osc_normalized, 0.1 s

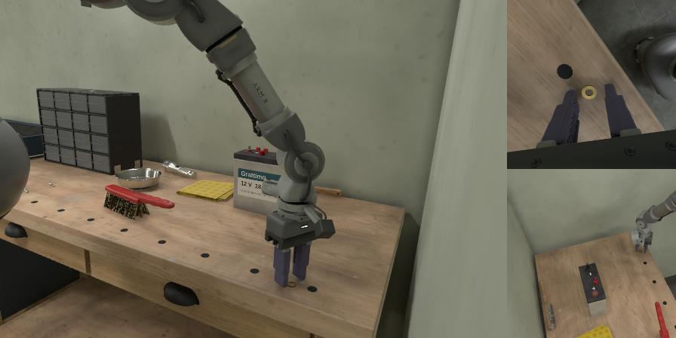R 363 -488 21, 0 1 -100, -89 46 0, 34. Camera -187 -679 375, 86 43 -26, 46 -89 4

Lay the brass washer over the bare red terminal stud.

[-0.001, -0.003, -0.018, 0.000, 0.000, 0.000, 0.28]
